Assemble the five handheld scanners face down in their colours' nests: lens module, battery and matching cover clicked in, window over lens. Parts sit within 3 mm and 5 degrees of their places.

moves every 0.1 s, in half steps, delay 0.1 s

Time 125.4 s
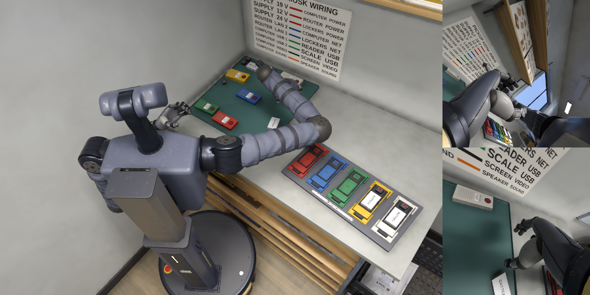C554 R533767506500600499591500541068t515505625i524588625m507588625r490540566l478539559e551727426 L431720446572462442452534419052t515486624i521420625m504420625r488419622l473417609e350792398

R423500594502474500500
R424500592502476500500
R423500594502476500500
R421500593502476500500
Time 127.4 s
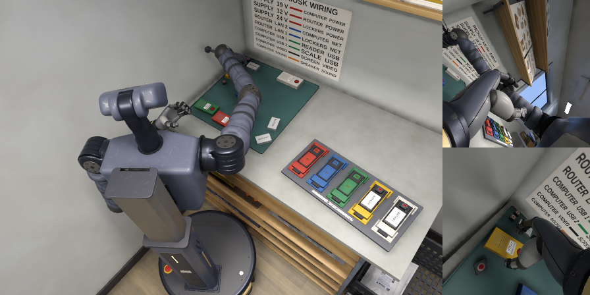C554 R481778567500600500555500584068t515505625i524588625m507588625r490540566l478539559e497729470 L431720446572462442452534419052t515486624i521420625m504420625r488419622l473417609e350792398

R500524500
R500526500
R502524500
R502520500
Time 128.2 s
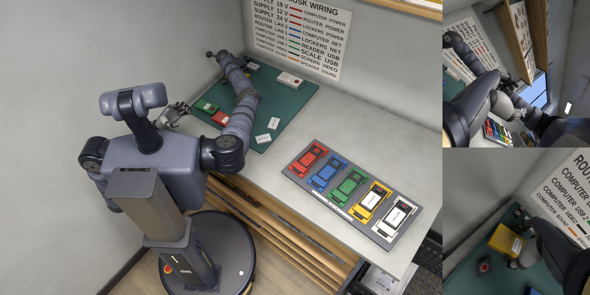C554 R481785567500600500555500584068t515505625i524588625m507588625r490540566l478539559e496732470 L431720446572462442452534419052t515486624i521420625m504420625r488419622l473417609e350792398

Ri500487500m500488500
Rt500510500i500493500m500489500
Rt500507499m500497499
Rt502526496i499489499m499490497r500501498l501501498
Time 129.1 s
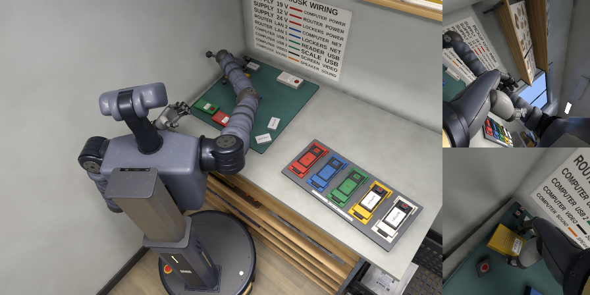C554 R481785567500600500555500584051t515513624i524579625m506579625r490540563l479540556e495732470 L431720446572462442452534419052t515486624i521420625m504420625r488419622l473417609e350792398

Ri497474494r500500497l500500498
hold
R500496500r500501497l500501498
R500480500t504545485m500476492l500501498
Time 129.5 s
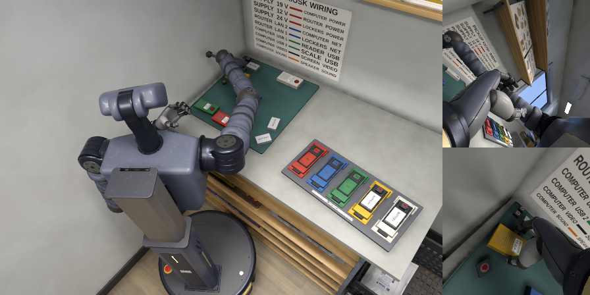C554 R481784567500600500555500584051t515513624i524579625m506579625r490540559l479540554e495732470 L431720446572462442452534419052t515486624i521420625m504420625r488419622l473417609e350792398

R502458498
R514434490500496500500t504544486i498475494m500477493r499501499l500501498e537472497
R527424480500494500500e558470490
R550438465500490502500t504543487i498476495r499501499
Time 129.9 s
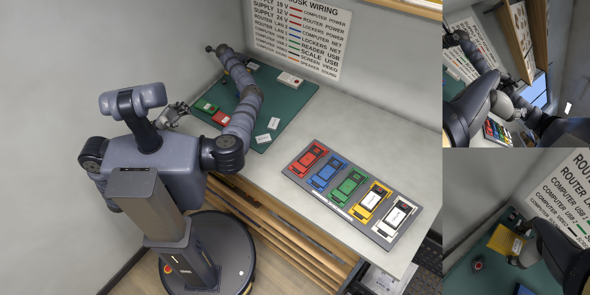C554 R483774566501600501553499585051t515513624i524579625m507579625r490541557l478541552e499729470 L431720446572462442452534419052t515486624i521420625m504420625r488419622l473417609e350792398

R568462451500486502500r500501499
R586482438498482500500t504542487m499478493
R595496429498480500500i497477495r500501499
R600502424500480500500e607506417
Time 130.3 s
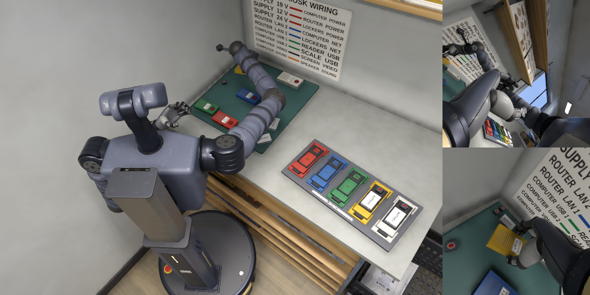C554 R502767553500600501542499591051t515513624i524579625m507579625r490542556l478542551e526729457 L431720446572462442452534419052t515486624i521420625m504420625r488419622l473417609e350792398

R601500422500478502500e600496410
R599500422498478502500
R597502421498480500500
R595502419500480500500
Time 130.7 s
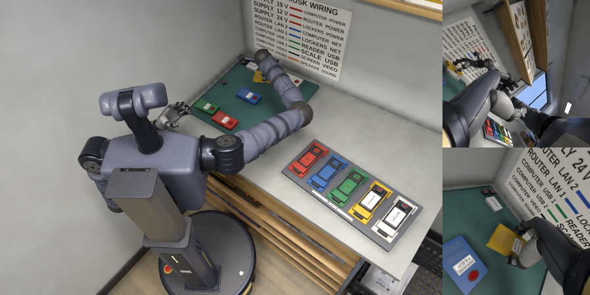C554 R520767538500600500529499596051t515513624i524579625m507579625r490543556l478542551e541728442 L431720446572462442452534419052t515486624i521420625m504420625r488419622l473417609e350792398

R593500417500478502500
R590498412498478502500
R588498412498480500500
R584498409500480500500
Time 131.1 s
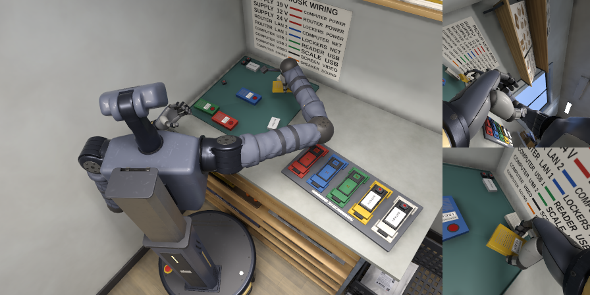C554 R540767519500600500513500599051t515513624i524579625m507579625r490543556l478542551e554725419 L431720446572462442452534419052t515486624i521420625m504420625r488419622l473417609e350792398

R581500407500480502500
R579500405500480502500
R575500402500478500500
R572500399500478500500
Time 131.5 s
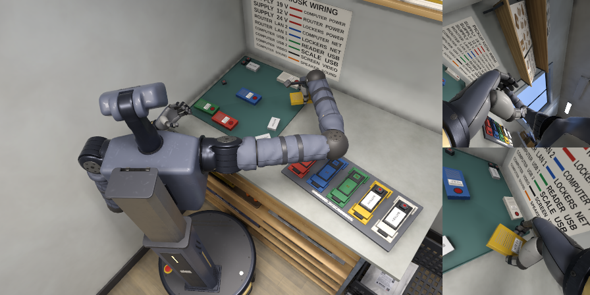C554 R558767498500600501498499600051t515513624i524579625m507579625r490543556l478542551e560716397 L431720446572462442452534419052t515486624i521420625m504420625r488419622l473417609e350792398

R568500397498480500500
R562498394498480500500e491458428
R559498391500478502500e486466431
R555500389500478502500
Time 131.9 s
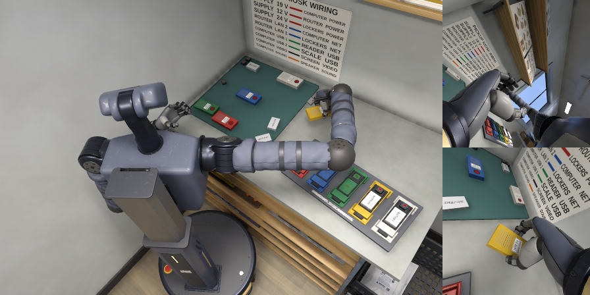C554 R572767475500600500482500598051t515513624i524579625m507579625r490543556l478542551e559704379 L431720446572462442452534419052t515486624i521420625m504420625r488419622l473417609e350792398

R551502386500478500500
R547498388500478500500
R545498385498480500500
R542500383498480500500
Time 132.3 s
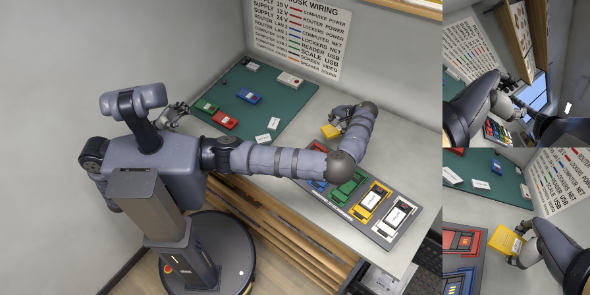C554 R583766450500600501467499594051t515513624i524579625m507579625r490543556l478542551e555698366 L431720446572462442452534419052t515486624i521420625m504420625r488419622l473417609e350792398

R538500382500478502500
R534500382500478502500
R532502381498478500500
R532500381498478500500
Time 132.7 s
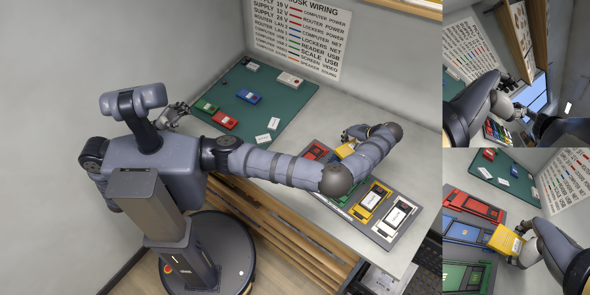C554 R592767421500600501450499587051t515513624i524579625m507579625r490543556l478542551e549698354 L431720446572462442452534419052t515486624i521420625m504420625r488419622l473417609e350792398

R530500381498478500500
R528502381498478500500
R526504382498480500500e494518485
R521514398498482500500e499526492
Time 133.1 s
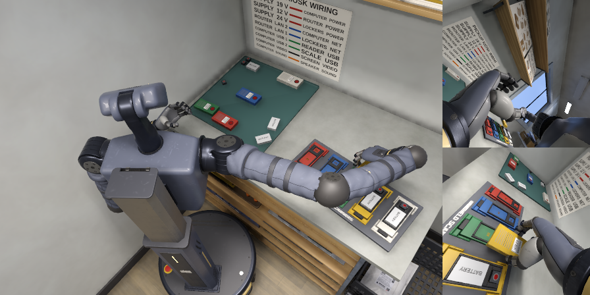C554 R598767395500600501437499578051t515513624i524579625m507579625r490543556l478542551e547701349 L431720446572462442452534419052t515486624i521420625m504420625r488419622l473417609e350792398

R518524418498486500500
R512524445496490499500
R507518469496494499500
R504508486
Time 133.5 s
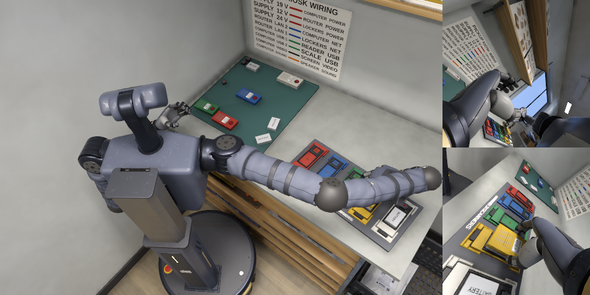C554 R601771382500600501432499573051t515513624i524579625m507579625r490543556l478542551e547704349 L431720446572462442452534419052t515486624i521420625m504420625r488419622l473417609e350792398

R501502496
R500500500
hold
R500500500
R500508500500498500500
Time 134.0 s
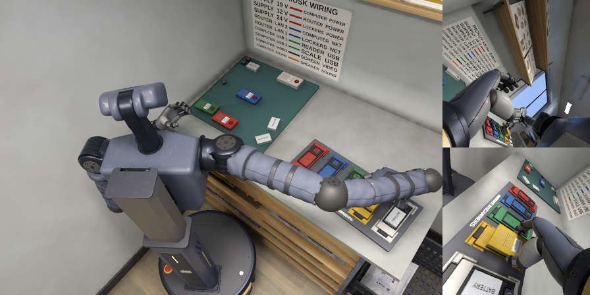C554 R601772381500600500431500573051t515513624i524579625m507579625r490543556l478542551e548705349 L431720446572462442452534419052t515486624i521420625m504420625r488419622l473417609e350792398

R500518500
R500520502
R500516502
R498512500
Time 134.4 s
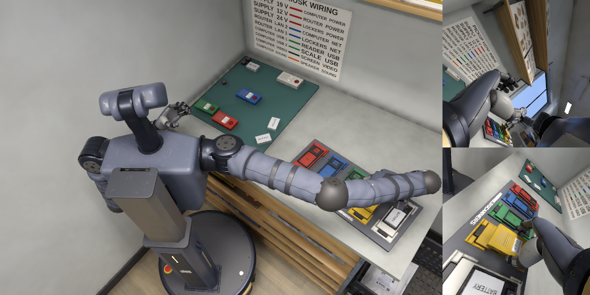C554 R601776381500600500431500572051t515513624i524579625m507579625r490543556l478542551e548707350 L431720446572462442452534419052t515486624i521420625m504420625r488419622l473417609e350792398

R498510500
R500510500
R500510500
hold
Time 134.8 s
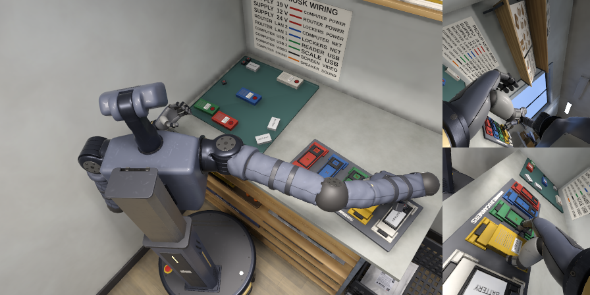C554 R601778381500600500431500572051t515513624i524579625m507579625r490543556l478542551e549708350 L431720446572462442452534419052t515486624i521420625m504420625r488419622l473417609e350792398

R500504500t504544486i498476494
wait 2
R500514500
R500522500
R502530500
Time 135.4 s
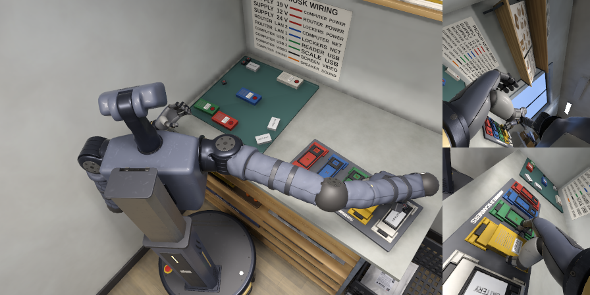C554 R601778381500600500431500572051t515512624i524578625m507578624r490543556l478542551e549708351 L431720446572462442452534419052t515486624i521420625m504420625r488419622l473417609e350792398

R502538498t504547485i498477495m499478493
R502536498t505549485i498477495
R504536499t505549484
hold
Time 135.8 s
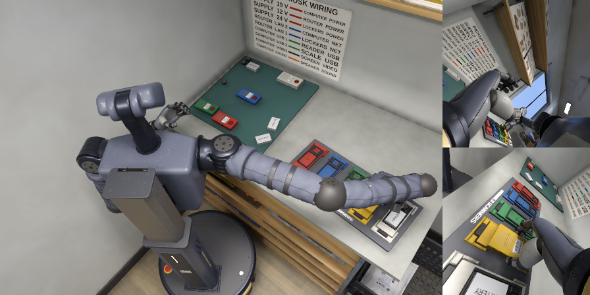C554 R601779381501600501431500573051t514510624i523576624m506576623r490543556l478542551e549709351 L430720446572462442453534419052t515486624i521420625m504420625r488419622l473417609e350792398

R505532497t503539491i499483497m499484497
R505516497t501514499i500494499m500494499
R505500497t500499500i500501500m500501500
R504498499t500498500i500502500m500502500
R502498498t500497500i500503500m500502500
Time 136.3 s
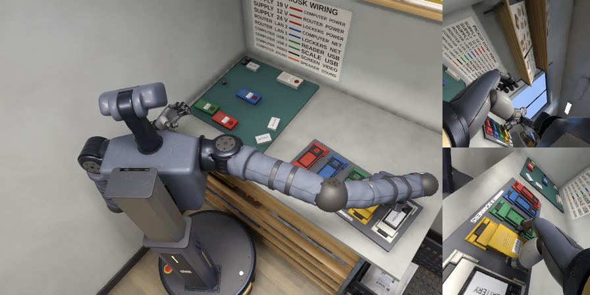C554 R601779381500600500431500572055t515508624i524578624m506578623r490543556l478542551e549709350 L431720446572462442452534419052t515486624i521420625m504420625r488419622l473417609e350792398

Rt499496500i500503500m500503500
R498498500t500495500i500508501m500509501r500500503l500498504
Rt500498500i500506501r500499504l500499503
Rt500501500m500504501r500498507l501498506
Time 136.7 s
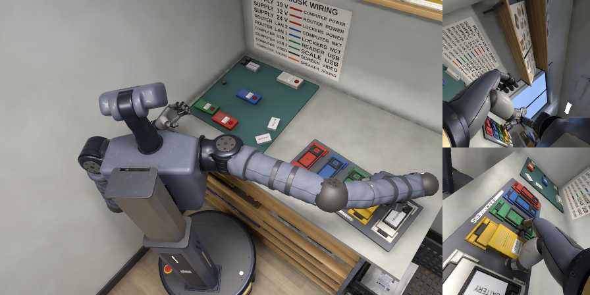C554 R601779381500600500431500572065t515504624i524584625m506585624r490542557l478541553e549709350 L431720446572462442452534419052t515486624i521420625m504420625r488419622l473417609e350792398

Rm500500501r500499504
Rt500502500r500501504l500500503
Rr500500502l500500502
Rt500501500r500500502l500500502
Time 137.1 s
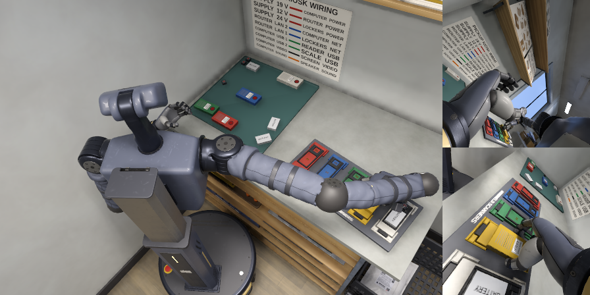C554 R601779381500600500431500572066t515506624i524586625m506587625r490542563l478540557e549709350 L431720446572462442452534419052t515486624i521420625m504420625r488419622l473417609e350792398

R500496500
R500472502r500499501
R497450508t500505500i500496500m500496500r500499502l501500501
R490446525500502500500t500513500i500488500m500488500e493466493
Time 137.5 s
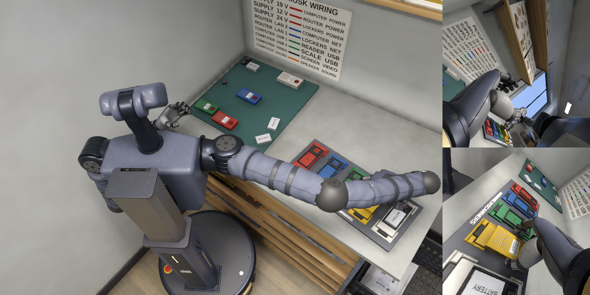C554 R601775382500600500431500572065t515506624i524586625m506587625r490541565l478539559e548708350 L431720446572462442452534419052t515486624i521420625m504420625r488419622l473417609e350792398

R485454544t500513500m500488500
R479472572500504500500t500512500i500488500m500488500
R472490593500506500500t500508500i500494500m500495500
R466500608500506502500t500502500i500495500m500495500
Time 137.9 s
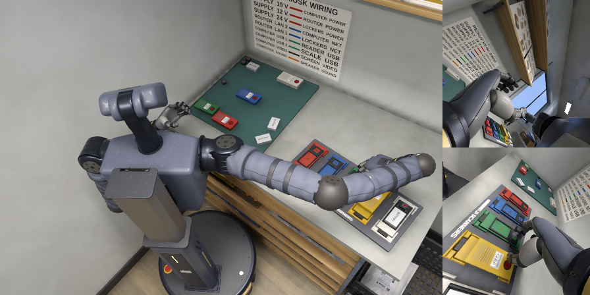C554 R596767396500600500433500574035t515521624i524572626m506572625r490540566l479539560e547701349 L431720446572462442452534419052t515486624i521420625m504420625r488419622l473417609e350792398

R463500616502508500500t500502500
R460500617502508500500t500502499i500497499m500498499
R459500615500508500500t501515497i499492498m500493498r500500498l500500498
R457500615500506500500t500502500i500498500m500498500r500500499l500499500
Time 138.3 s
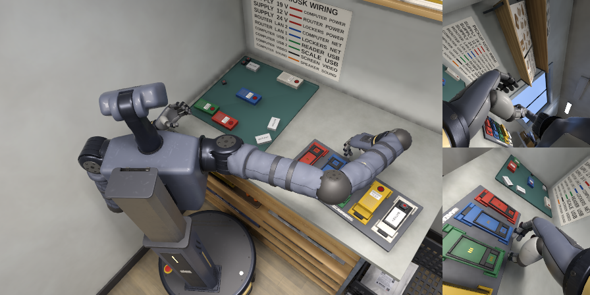C554 R589767419500600499437500577030t515524624i524568625m506569625r490540566l479539560e549701352 L431720446572462442452534419052t515486624i521420625m504420625r488419622l473417609e350792398

R455500615502506500500t501511498i499495499m500494499r500500498l500500498
R453500614502508500500t500493502i500505501m500504501r500500501l500500501
R449500614502508500500
R447500611502508498500
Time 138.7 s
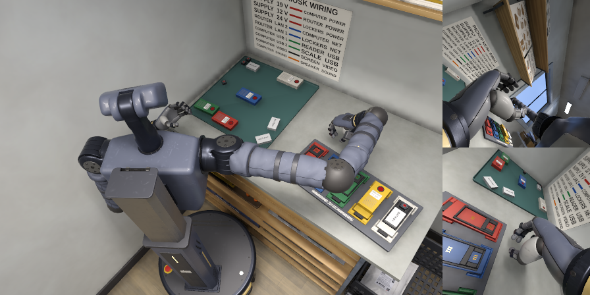C554 R579767444499600499441500581021t516530623i523566625m506566625r490540565l479539559e554703362 L431720446572462442452534419052t515486624i521420625m504420625r488419622l473417609e350792398

R443498609500506498500
R440498606500506500500
R438500606502508500500
R434500603502508500500
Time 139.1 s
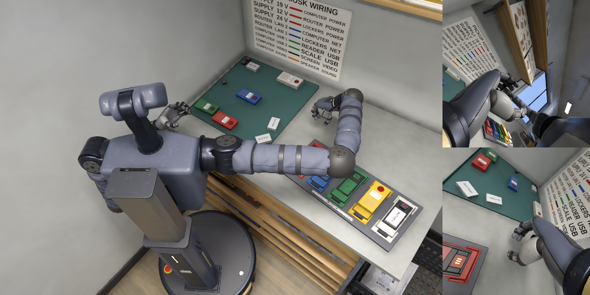C554 R567767468500600499445500584030t515524625i523569625m506569625r490540566l479539560e558706374 L431720446572462442452534419052t515486624i521420625m504420625r488419622l473417609e350792398

R430500601500508500500
R425500598500506500500
R423500596502506498500
R419498593502508498500
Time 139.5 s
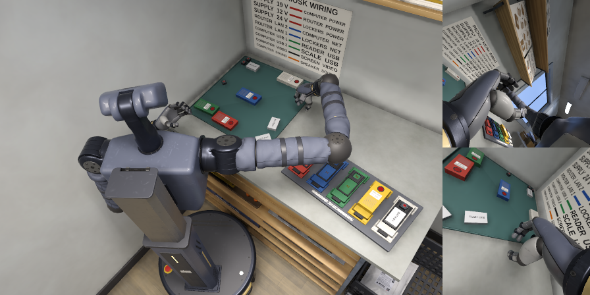C554 R551767490499600499450500586030t515524625i523569625m506569625r490540566l479539560e560711391 L431720446572462442452534419052t515486624i521420625m504420625r488419622l473417609e350792398

R416498591500508500500
R412500586500508500500
R411500584502508500500
R409498582502506500500e475510585
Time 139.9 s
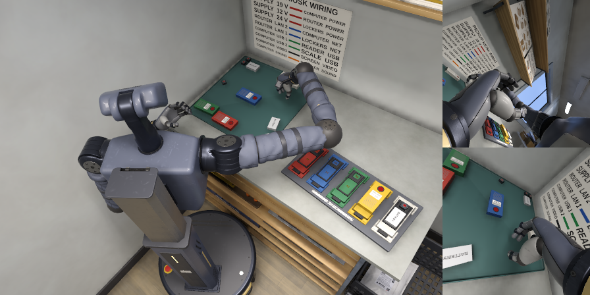C554 R530767512499600500456500590030t515524625i523569625m506569625r490540566l479539560e557719414 L431720446572462442452534419052t515486624i521420625m504420625r488419622l473417609e350792398

R405498579502506498500e469506586
R404498577500508498500
R400500574500508500500
R401500570502508500500
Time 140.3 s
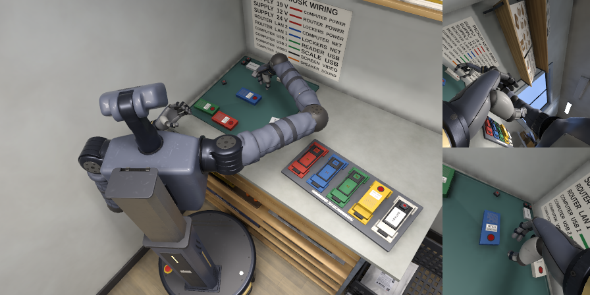C554 R512767527500600499460500592030t515524625i523569625m506569625r490540566l479539560e551720429 L431720446572462442452534419052t515486624i521420625m504420625r488419622l473417609e350792399

R399500568502506500500
R397500568500506500500
R395500567500508498500
R395504565502508498500e420496573
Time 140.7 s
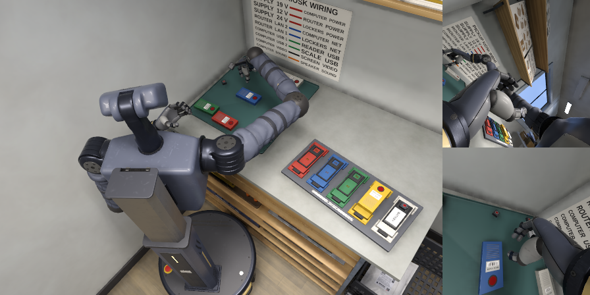C554 R490767543499600499465501594030t515524625i523569625m506569625r490540566l479539560e538722448 L431720446572462442452534419052t515486624i521420625m504420625r488419622l473417609e350792398

R400512562502506500500e415500566
R413526554502506500500e419510553
R429544542e427518542
R453546527502504500500e450518525
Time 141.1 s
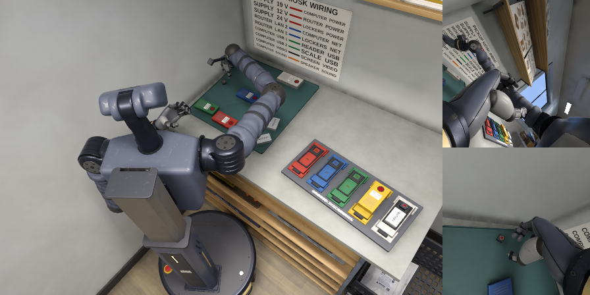C554 R467772557500600500469500595030t515524625i523569625m506569625r490540566l479539560e516723464 L431720446572462442452534419052t515486624i521420625m504420625r488419622l473417609e350792398

R473536516
R489520506
hold
hold
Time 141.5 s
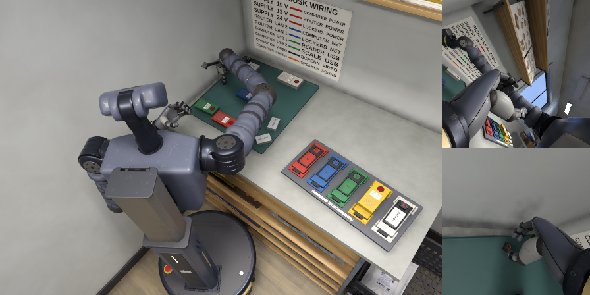C554 R463777559499600500471500596030t515524625i523569625m506569625r490540566l479539560e511725466 L431720446572462442452534419052t515486624i521420625m504420625r488419622l473417609e350792398

hold
hold
hold
R502500500
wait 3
R500510498
R500520498
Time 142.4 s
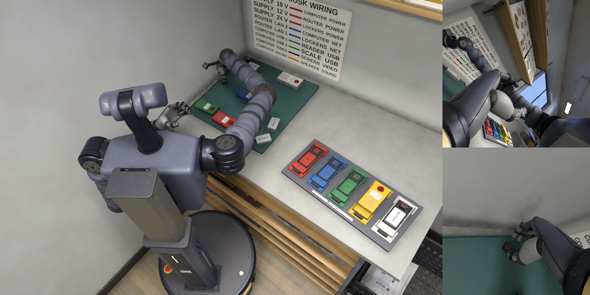C554 R464777559499600501471499596030t515524625i523569625m506569625r490540566l479539560e512726466 L431720446572462442452534419052t515486624i521420625m504420625r488419622l473417609e350792398

R500526498498502498500
R500528500
R500526500500500500500
R500518500
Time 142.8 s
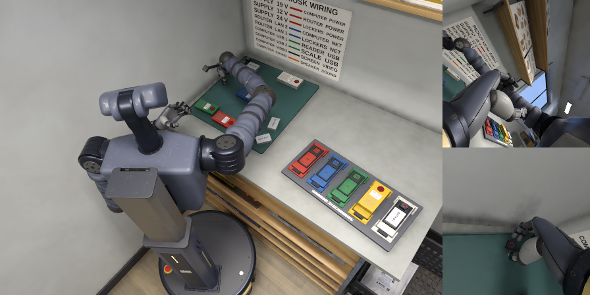C554 R464783558500600500471500596030t515524625i523569625m506569625r490540566l479539560e510728466 L431720446572462442452534419052t515486624i521420625m504420625r488419622l473417609e350792398

R502508500
hold
hold
Rt500505500i500496500m500496500
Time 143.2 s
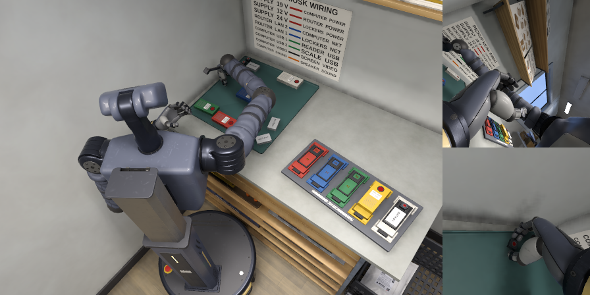C554 R464785559500600500471500596030t515524625i523569625m506569625r490540566l479539560e510729466 L431720446572462442452534419052t515486624i521420625m504420625r488419622l473417609e350792398

Rt500506500i500490500m500490500
Rt500506500i500495500m500495500
Rt500505500i500495500m500495500
Rt500504499i500499500m500499500
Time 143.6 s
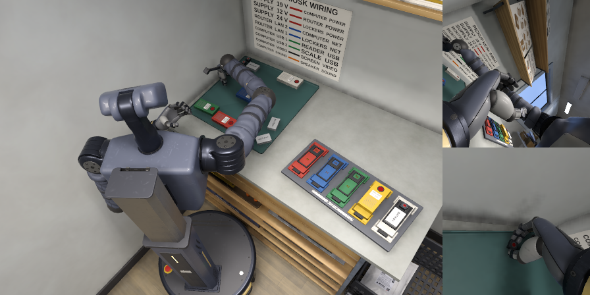C554 R464785559500600500471500596020t515528625i524563626m506563625r490540566l479539560e510729466 L431720446572462442452534419052t515486624i521420625m504420625r488419622l473417609e350792398

Rt500509497i500496498m500496498r500500498l500500498
Rt501515495i499493497m500493497r500500497
Rt501516495i499492497l501500497
Rm499492497r500500497
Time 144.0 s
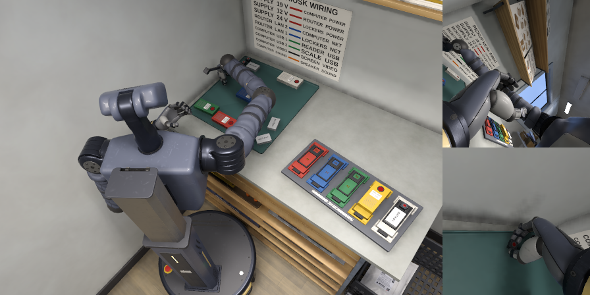C554 R464785559500600500471500596017t515530624i524563625m507563625r490540564l478539558e510729466 L431720446572462442452534419052t515486624i521420625m504420625r488419622l473417609e350792398

Rr500500497l501501497
hold
Rr500500497l500500498
Rm500493497l500500498
R500498500r500501497l500500498
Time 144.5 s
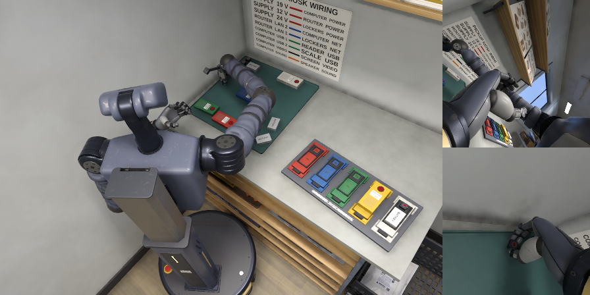C554 R464785559500600500471500596017t515530624i524562625m506562625r490540560l479540554e510729466 L431720446572462442452534419052t515486624i521420625m504420625r488419622l473417609e350792398

R500480500
R500458498r500501498l500501498
R509436491500502500500
R525424481500506500500
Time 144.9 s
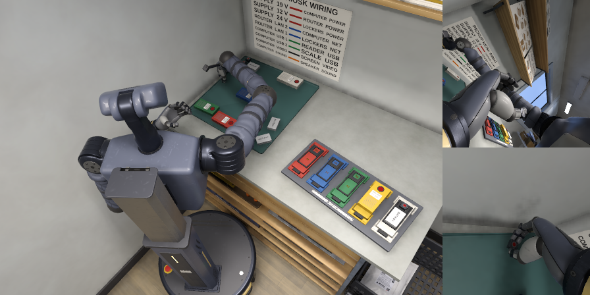C554 R464779558500600500471500596017t515530624i524562625m506562625r490541557l479541552e511727466 L431720446572462442452534419052t515486624i521420625m504420625r488419622l473417609e350792398

R545436466500512500500r499501499l500501499e556462478
R562458453500516500500
R580480439498520500500
R591494431498524500500t502515496r500502499
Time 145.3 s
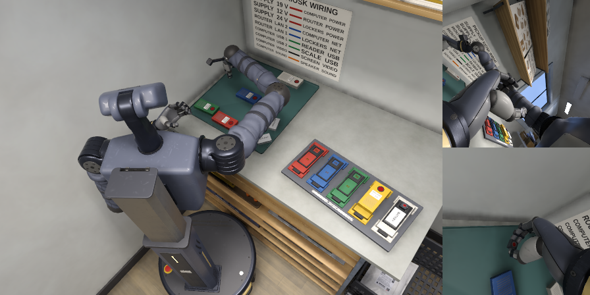C554 R478767548500600500483500599017t515530624i524562625m506562625r490542556l478542551e527720457 L431720446572462442452534419052t515486624i521420625m504420625r488419622l473417609e350792398

R596500425498524500500
R595502421500524500500
R593502419500526502500
R591502418498526502500e561486416
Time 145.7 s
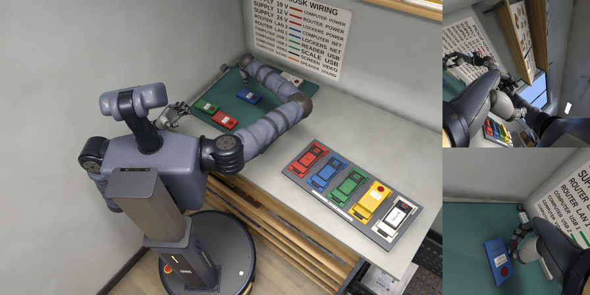C554 R496767533500600501500499600017t516530624i524562625m506562625r490543556l478542551e541720445 L431720446572462442452534419052t515486624i521420625m504420625r488419622l473417609e350792398

R587502416498524500500
R586500414498524500500
R584500411498526500500
R582500409498526500500
